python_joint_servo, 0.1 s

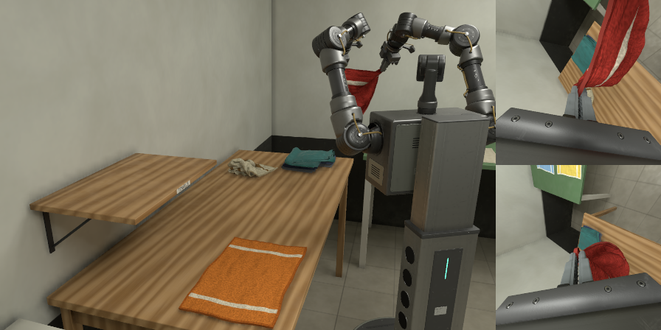R joints 150 5 -115 71 -74 27 65, 609 -103 571, 64 0 -77, -77 0 -64, 4. L joints 152 10 -117 75 -73 27 64, 609 137 572, 64 0 -76, -76 0 -64, 4. Torso joints 693. Base. Camera -1332 868 765, 94 -15 -31, -16 -99 -2
right.servo_j([2.620, 0.090, -2.010, 1.234, -1.299, 0.464, 1.129])
right.gripper.move(0.004)
left.servo_j([2.644, 0.168, -2.049, 1.301, -1.272, 0.463, 1.110])
left.gripper.move(0.004)
torso.move(0.693)
base.move(0.000, 0.000, 0.000)

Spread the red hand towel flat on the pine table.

right.servo_j([2.622, 0.083, -2.010, 1.231, -1.301, 0.466, 1.128])
right.gripper.move(0.002)
left.servo_j([2.647, 0.177, -2.047, 1.310, -1.272, 0.461, 1.112])
base.move(0.006, 0.000, 0.037)
